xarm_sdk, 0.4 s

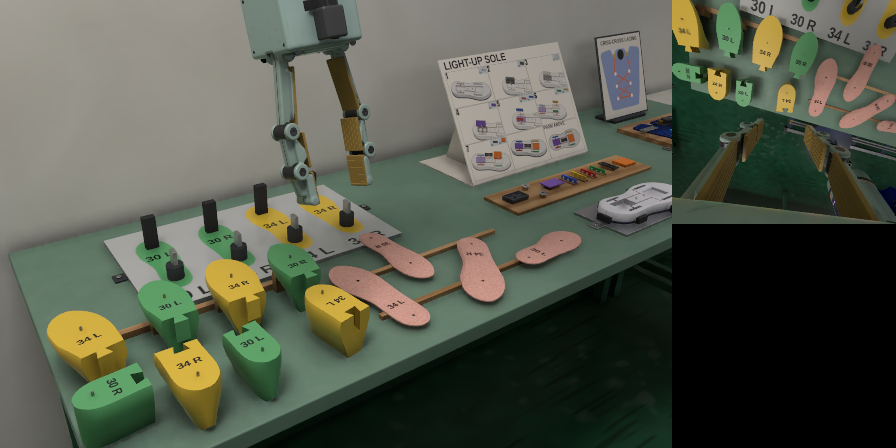R 619 -528 262, -4 27 -96, -99 -16 0, 82. Camera 1027 97 570, -49 -75 -45, -83 55 0
arm.set_servo_cartesian([618.7, -527.6, 261.9, 179.9, 16.2, -81.1])
arm.set_gripper_position(394)

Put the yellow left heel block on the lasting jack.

arm.set_servo_cartesian([618.7, -527.6, 224.8, 180.0, 16.1, -81.1])
